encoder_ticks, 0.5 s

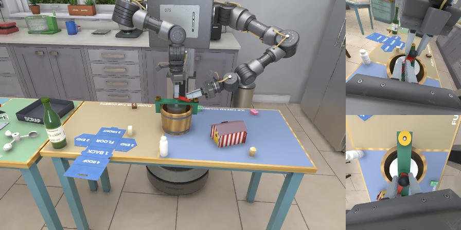R joints 98 -5 -110 98 -69 5 86, 441 17 204, 0 0 -100, -96 -28 0, 28. L joints 73 48 -116 112 5 11 -121, 459 85 206, 14 -93 -35, -99 -15 -1, 10. Torso joints 851. Base. Camera 1457 125 702, -85 -10 -52, -12 99 1
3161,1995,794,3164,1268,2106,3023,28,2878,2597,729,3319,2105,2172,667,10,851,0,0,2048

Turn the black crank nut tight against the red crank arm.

3143,1999,818,3149,1244,2095,3233,19,2879,2597,728,3320,2103,2179,668,9,851,0,0,2048
